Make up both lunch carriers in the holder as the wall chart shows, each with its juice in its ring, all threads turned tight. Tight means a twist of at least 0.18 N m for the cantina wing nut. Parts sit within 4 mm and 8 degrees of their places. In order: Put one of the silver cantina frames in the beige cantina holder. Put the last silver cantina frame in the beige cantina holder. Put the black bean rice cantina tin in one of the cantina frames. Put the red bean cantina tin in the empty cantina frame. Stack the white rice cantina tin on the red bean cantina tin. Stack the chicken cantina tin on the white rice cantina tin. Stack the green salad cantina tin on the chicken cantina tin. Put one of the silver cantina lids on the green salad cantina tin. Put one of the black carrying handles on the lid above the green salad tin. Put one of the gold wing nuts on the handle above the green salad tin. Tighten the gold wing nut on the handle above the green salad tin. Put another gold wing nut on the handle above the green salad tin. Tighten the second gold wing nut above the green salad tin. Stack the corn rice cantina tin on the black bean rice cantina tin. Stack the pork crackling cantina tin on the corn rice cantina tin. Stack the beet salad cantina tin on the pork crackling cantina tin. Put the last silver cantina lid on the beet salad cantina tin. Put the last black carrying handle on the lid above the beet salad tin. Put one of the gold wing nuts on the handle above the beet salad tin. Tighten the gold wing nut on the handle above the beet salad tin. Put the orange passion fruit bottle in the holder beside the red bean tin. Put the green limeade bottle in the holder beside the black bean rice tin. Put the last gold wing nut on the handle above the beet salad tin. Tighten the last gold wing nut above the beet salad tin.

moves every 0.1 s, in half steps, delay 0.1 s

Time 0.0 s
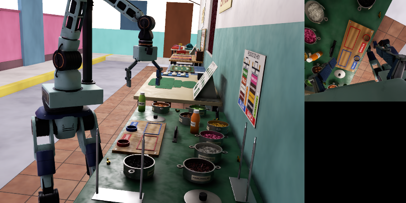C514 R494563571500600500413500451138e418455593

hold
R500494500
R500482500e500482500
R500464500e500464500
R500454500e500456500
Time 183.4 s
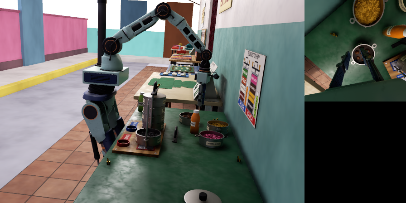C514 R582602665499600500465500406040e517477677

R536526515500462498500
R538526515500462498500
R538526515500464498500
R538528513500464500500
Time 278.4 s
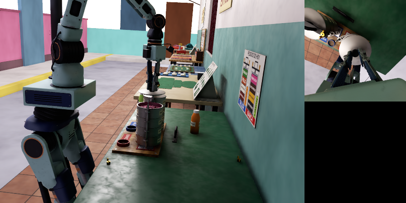C514 R504561567500600500561500421025e438441537

hold
hold
hold
hold
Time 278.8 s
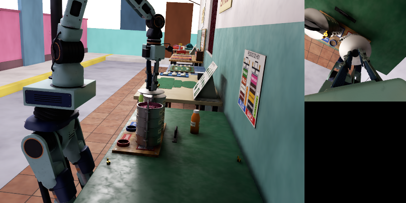C514 R503561568500600500561500421025e438441537

R500500500
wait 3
R498510501
R495522503
R495534503
R498540500
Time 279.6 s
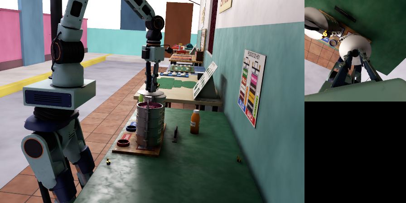C514 R503564568500600500561500421025e441442536

R500544500
R500546500
R500536500
R500522500
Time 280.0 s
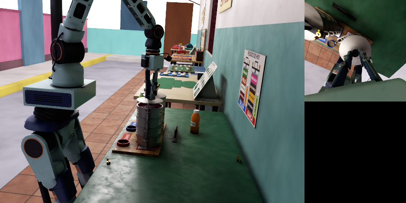C514 R503575568500600500561500421025e448446534

R500516500
R500514500
R500508500
hold
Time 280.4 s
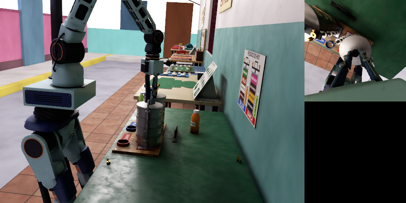C514 R503578568500600500561500421025e450447534

hold
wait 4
R500502500500500500520
hold
hold
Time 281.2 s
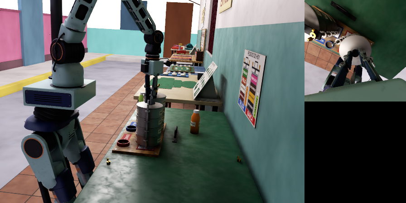C514 R503578568500600500561500421032e451447534

hold
hold
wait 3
R500476500
R502454500
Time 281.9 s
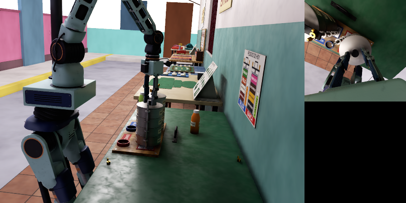C514 R503578568500600500561500421045e449446534

R510442502500496500500
R523450506500490500500
R548474514500482500500e531516481
R569504521500472502500e571538470
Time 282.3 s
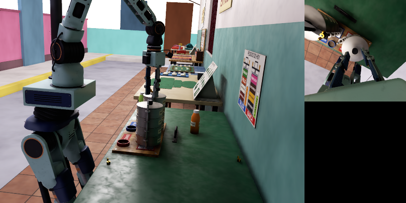C514 R506566569501600500565500424045e447445534

R579526529500466502500e592552477
R578536535500466500500
R572546544500466498500
R564556550500466498500
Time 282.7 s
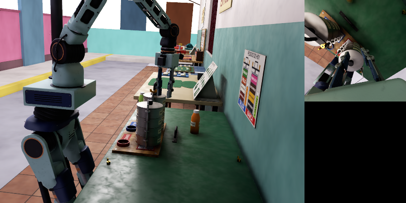C514 R525573577499600500584501445045e467457531

R554566556500466498500
R543570560501468496500
R535574562501470496500
R528576562500472498500
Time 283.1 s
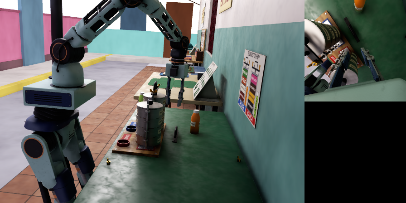C514 R534586588499600500593501464045e483472537

R524578563500474498500e553568537
R521580558501476496500
R515576543501484496500
R507564522500492498500
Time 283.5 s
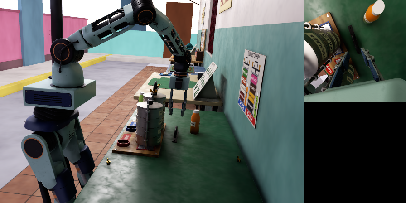C514 R539603600499600500598501482045e494486546

R502548511502496499500
R500530502
R498514500
hold
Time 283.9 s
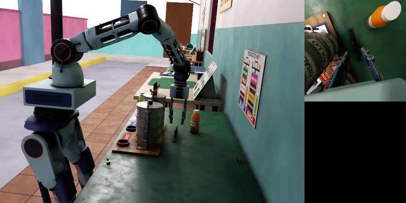C514 R540612602500600500599500485045e496491547

hold
hold
hold
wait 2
R501516502
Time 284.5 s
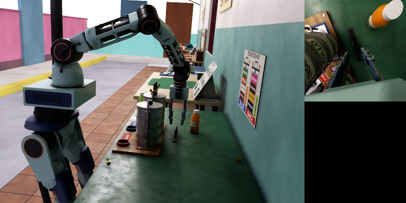C514 R540613602500600500599500485045e496491547

R501532502
R501536502
R500530500
R500524500
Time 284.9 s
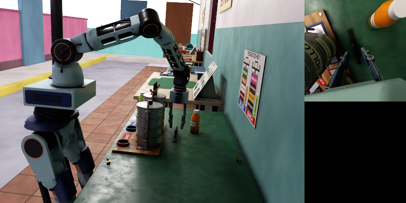C514 R540620602500600500599500485045e497495549

R500518500
R500510500
hold
hold
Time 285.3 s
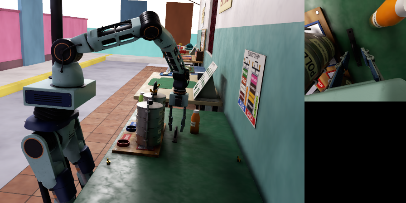C514 R540622602500600500599500485045e498496550

R500500500500500500460
R500500500500500500460
R500500500500500500460
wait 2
R500500500500500500460
hold
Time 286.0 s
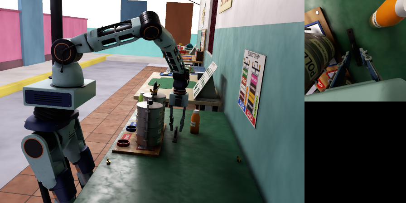C514 R540622602500600500599500485022e498496550

hold
hold
hold
hold
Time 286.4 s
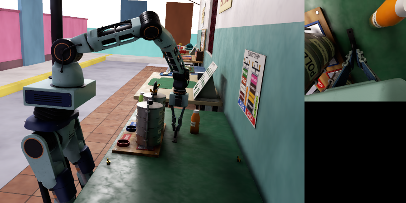C514 R540622602500600500599500485010e498496550

hold
R500476500
R500448498e489472487
R500428498e482460481
R497420495e478454480
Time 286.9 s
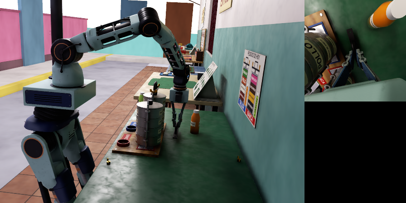C514 R540612602500600500599500485010e496491547

R494414482e472446473
R490414465e465442465
R484414453e459442457
R481414448500498502500e453442454
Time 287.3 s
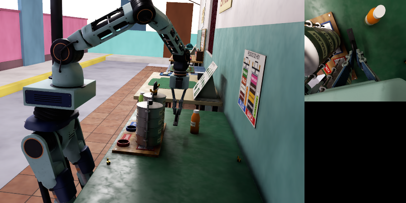C514 R538594596501600501599499485010e488478540

R478414443e447442455
R475414443e442444457
R468418445e437444462
R461420448e432444467
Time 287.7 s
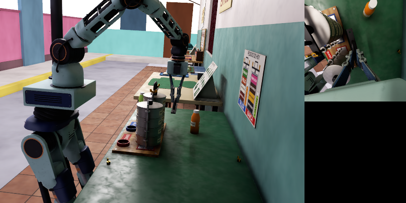C514 R532575584501600500599500485010e475465530

R452424450500498502500e423444469
R442430451e417444476
R429440454500498502500e407444484
R419452460e400448495
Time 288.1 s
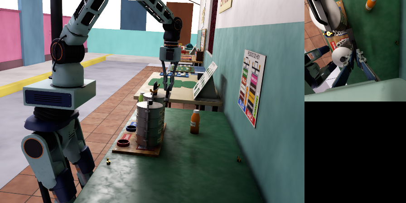C514 R517558572501600501599499487010e456452525

R421468471e410456505
R433482478e426466509
R456498487
R477508494500498502500
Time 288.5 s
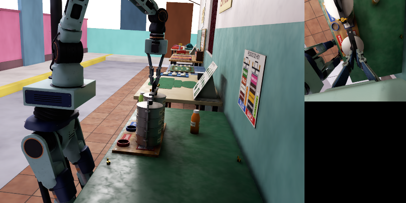C514 R505555568500600500599500487010e439444527

R492506498
hold
R498500500
hold
hold
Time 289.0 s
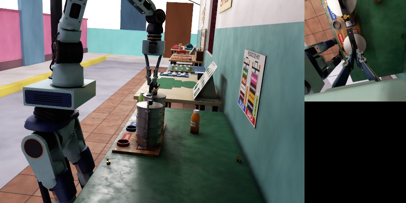C514 R503556568500600500599500488010e438444527

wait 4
R498510500500502500500
R498520501
R498520501
R500514500
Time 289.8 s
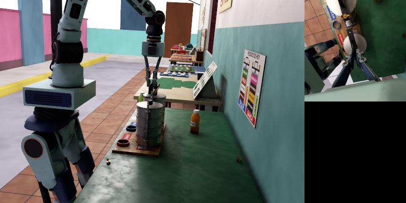C514 R503559568500600500599500487010e440444527

R500512500
R500512500
hold
hold
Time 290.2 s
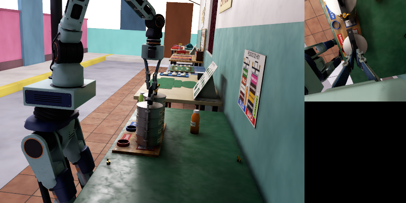C514 R503562568500600500599500487010e442445526

hold
R500508500
R500518500
R500520500
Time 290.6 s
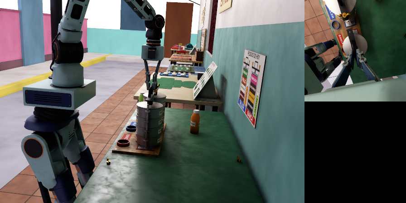C514 R503563568500600500599500487010e443445526

R500518500
hold
hold
R500502500
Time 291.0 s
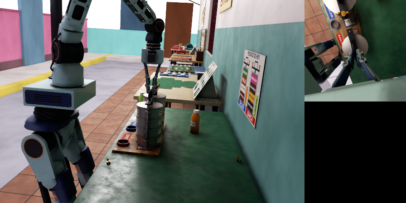C514 R503566568500600500599500487010e444446526

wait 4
R500502500500500500520
hold
hold
hold
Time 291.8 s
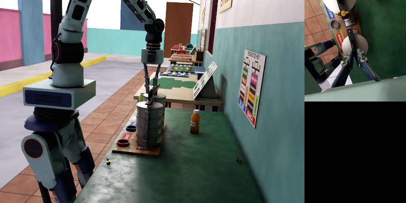C514 R503566568500600500599500487026e444446526

hold
hold
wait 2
R500484500
R500466500
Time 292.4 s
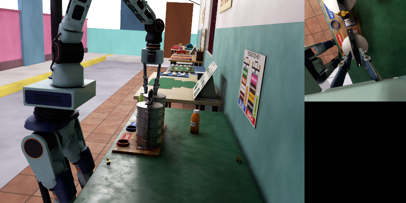C514 R503565568500600500599500487030e443446526

R500458498
R500462498
R500472500
R500482500
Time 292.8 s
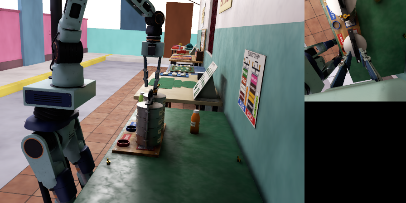C514 R503557567500600500599500487030e438443528

R500490500
hold
R500500500
hold
B501500500
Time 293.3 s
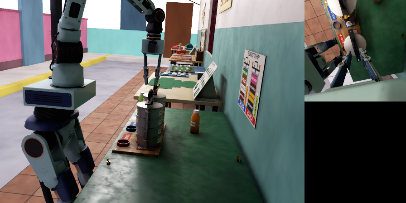C514 R503555568500600500599500487030e437443528

B509500500
B522500500
B530500500
B526500500
